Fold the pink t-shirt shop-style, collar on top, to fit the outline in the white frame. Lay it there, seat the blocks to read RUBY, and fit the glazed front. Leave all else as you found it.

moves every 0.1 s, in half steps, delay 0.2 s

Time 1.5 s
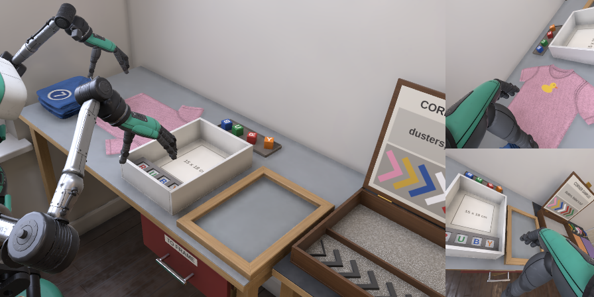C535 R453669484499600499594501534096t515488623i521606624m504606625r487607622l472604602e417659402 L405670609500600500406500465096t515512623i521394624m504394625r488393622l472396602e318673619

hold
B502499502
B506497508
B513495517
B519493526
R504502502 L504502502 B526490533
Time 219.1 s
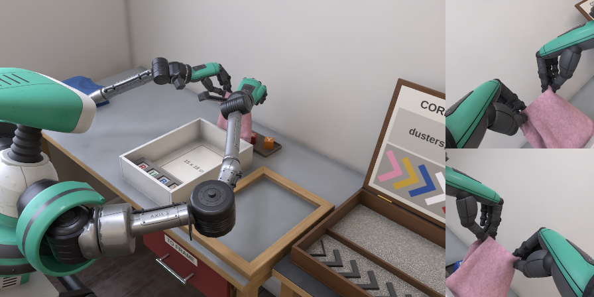C535 R519675564515578560531438572000t514542625i525554627m504546624r487547621l472549609e494669435 L502673582561578515428562470000t516463623i522449626m503453626r487453622l472451609e378686571

R475514475t503524490i494482493m500496498 L477514475498500502500
R477514475t503520492i496483493m500497498 L477516475498500502500
R477514477498500500500 L475514477e478506509
R477514477t504522491i491485494m501495498 L475516477500500502500
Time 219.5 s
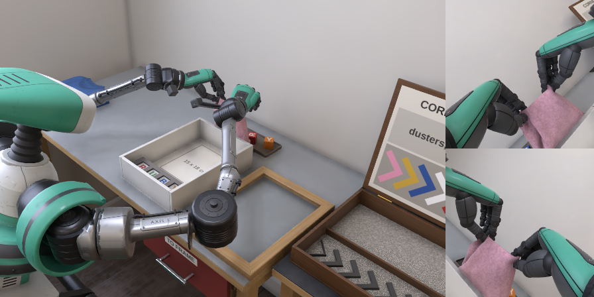C535 R514678559514579560531439573000t514544624i529551626m504547624r487547621l472549609e495671429 L497677577560579514427561469000t516463623i522449626m503453626r487453622l472451609e374689572

R477516477t504520492m501495498 L477516477498500502500
R477516477498500502500t504517493i494484494m501495498 L479516477498500504500
R479516477496500502500 L479516479498500504500
R479516479 L479516479
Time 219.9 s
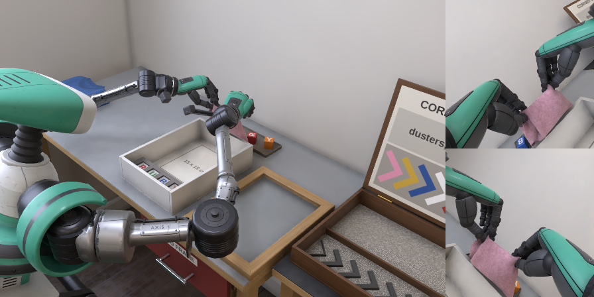C535 R510681554514579559531440573000t512544624i524554627m504549626r487547621l472549609e495673425 L492680572559580514426560469000t516463623i522449626m503453626r487453622l472451609e370691573

R481518481496500502500i495484494 L479518479498502504500
R481518481496500502500 L479516481
R481516481496500502500 L479516481498500504500
R481516481496500500500e499496482 L481516481
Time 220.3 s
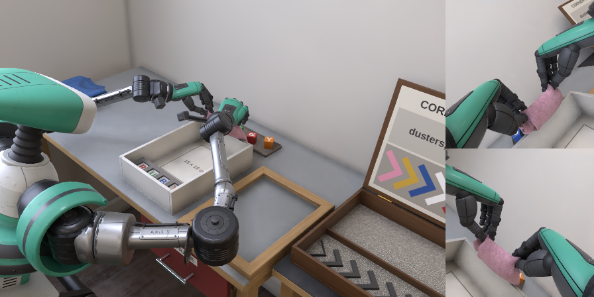C535 R506685550513581557532442575000t511544624i523554627m504549626r487547621l472549609e495674421 L488684568557581513425558469000t516463623i522449626m503453626r487453622l472451609e367693574

R481516481496498500500 L481516481498500504500
R483514481496498500500 L481516483498500504500
R483514483496500502500 L483514483498500504500
R483512485496500502500 L483512483498500504500
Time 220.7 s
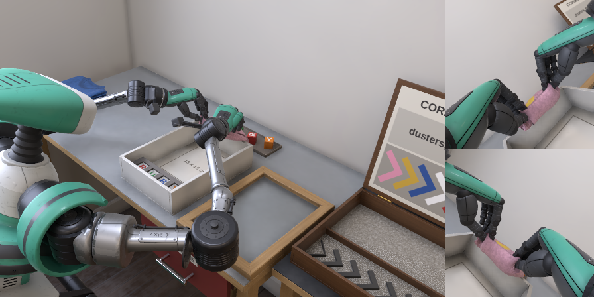C535 R502688546512583555532444577000t511544624i522554627m504549626r487547621l472549609e495674417 L484687564555583512424556468000t516463623i522449626m503453626r487453622l472451609e364694574

R485512485496500502500 L485512485498500504500
R485512485496500502500 L485512485498500504500
R485512487496500502500 L485512487e490496503
R487510489 L485510487498500504500
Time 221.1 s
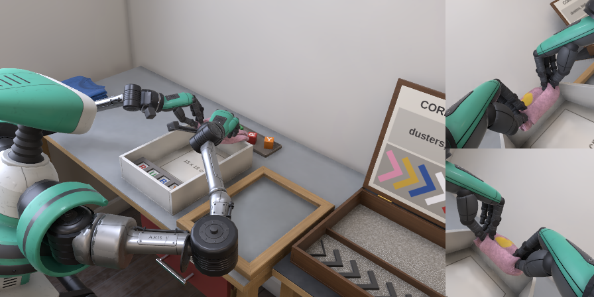C535 R499691543511584553533446578000t511544624i522554627m504549626r487547621l472549609e495675415 L481690561553584511422554467000t516463623i522449626m503453626r487453622l472451609e363696574

R489508489498500500500 L487508489
R491508488498500500500 L489508491
L494506494
L498500498500500502500
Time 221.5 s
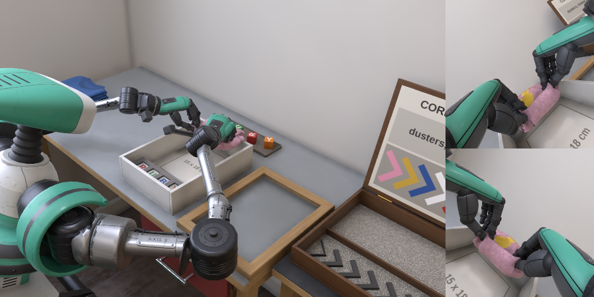C535 R497693541511585552533448579000t511544624i522554627m504549626r487547621l472549609e495675413 L479692559552585511421552467000t516463623i522449626m503453626r487453622l472451609e361695575

R498498500 L500498500
L500498500
hold
hold
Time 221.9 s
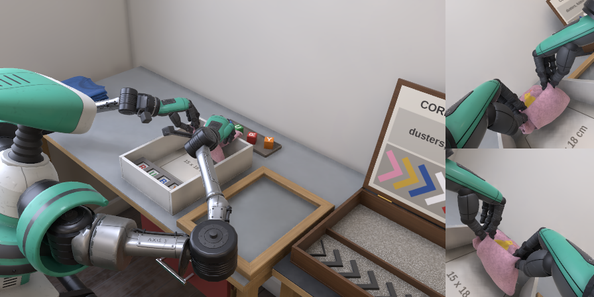C535 R496693541511585551533448579000t511544624i522554627m504549626r487547621l472549609e495675413 L479692558551585511421551467000t516463623i522449626m503453626r487453622l472451609e361695575

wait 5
R496502496 L496502496
R492504492498500500500 L490504495
R488506491498500502500 L486506491
R486506491498500502500 L486506491498500502500
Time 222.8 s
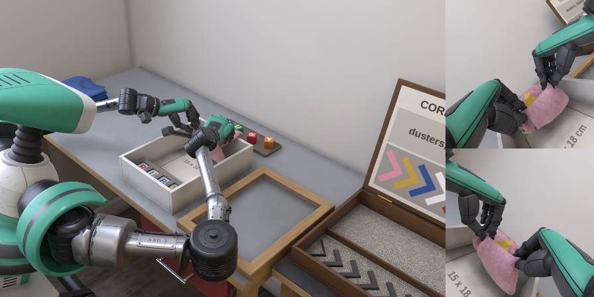C535 R495694540511585551533448579000t511544624i522554627m504549626r487547621l472549609e495675413 L478693558551585511421551467000t516463623i522449626m503453626r487453622l472451609e360696575

R483508489496500502500 L485508489
R483508487 L483508487498502504500
R481510487496500500500 L481510485
R481510485496500502500 L479510487498500504500
